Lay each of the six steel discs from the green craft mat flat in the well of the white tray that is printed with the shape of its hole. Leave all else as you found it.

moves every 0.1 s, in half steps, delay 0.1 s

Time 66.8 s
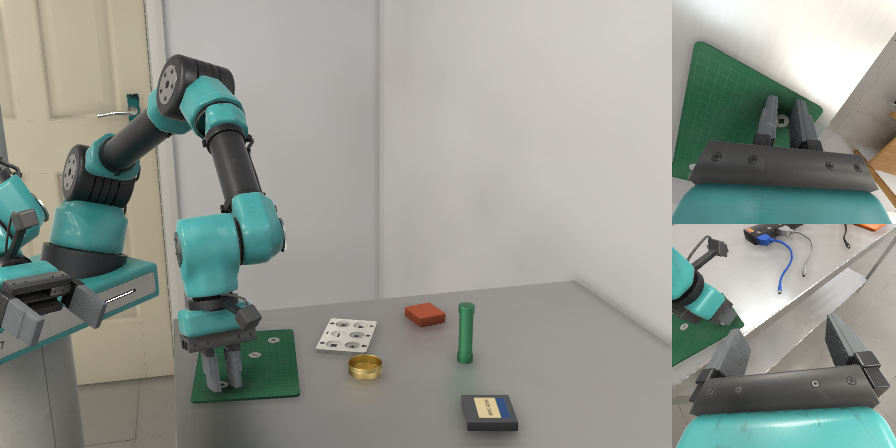C516 R416598471581535453456482412094 L460630487511597476409500458018

hold
hold
L497502499
L494504497
L487504493
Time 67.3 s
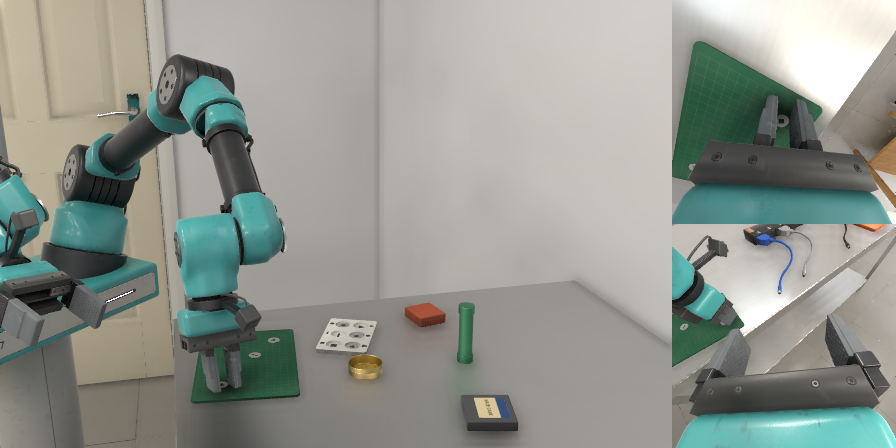C516 R416598471581535453456482412094 L460630487511597476409500458018

L482504492
L475504488
L470504487
L472504486
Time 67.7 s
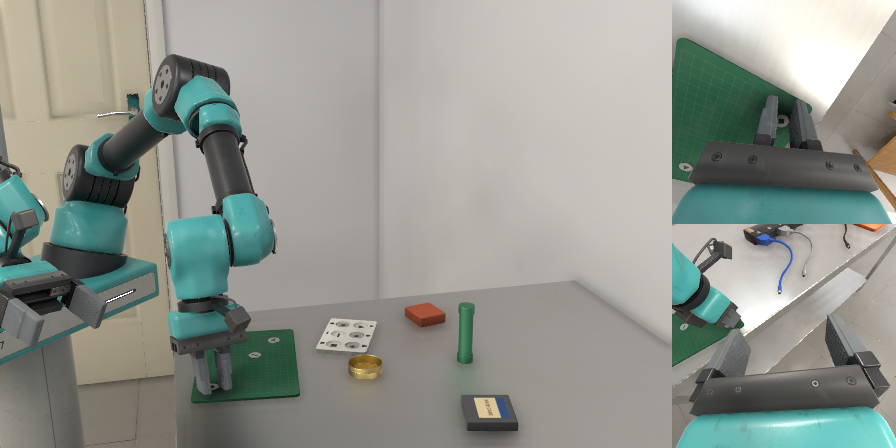C516 R416598471581535453456482412094 L455630485511597476409500458018

L478504489
L485504494
L491504496502500499500
L496506497504500491500
